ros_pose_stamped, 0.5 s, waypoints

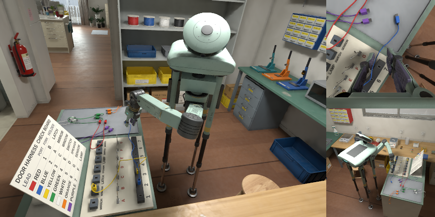R 296 -386 132, -20 -26 -95, -77 64 -1, 32. Base. Camera 1217 -108 861, -84 -7 -54, -13 99 7
pose: {position: {x: 0.2958, y: -0.3860, z: 0.1317}, orientation: {x: 0.417, y: -0.894, z: 0.075, w: 0.147}}
gripper: {position: 0.0318}
base: {forward: 0.0000, left: 0.0000, turn_left: 0.000}

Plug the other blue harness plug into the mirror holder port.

pose: {position: {x: 0.1758, y: -0.4359, z: 0.0988}, orientation: {x: 0.474, y: -0.826, z: 0.154, w: 0.262}}
base: {forward: -0.0001, left: 0.0000, turn_left: 0.000}
